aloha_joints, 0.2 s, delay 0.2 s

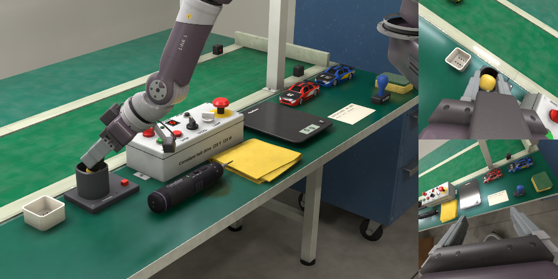R joints -18 -1 58 105 -55 -30 -140, 400 22 1033, 39 56 -73, 66 -72 -20, 94. L joints 90 74 10 73 -32 -24 18, 111 792 856, 22 67 -71, 95 -31 1, 36. Torso joints 802. Camera -1101 650 1459, 90 -7 -43, -7 -100 0
[1.568, 1.286, 0.182, 1.275, -0.567, -0.422, 0.306, 0.38, -0.321, -0.024, 1.013, 1.830, -0.963, -0.522, -2.450, 1.00, 0.802]

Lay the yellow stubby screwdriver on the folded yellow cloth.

[1.567, 1.119, 0.181, 1.404, -0.613, -0.392, 0.357, 0.28, -0.320, -0.025, 1.013, 1.830, -0.963, -0.522, -2.450, 1.00, 0.802]
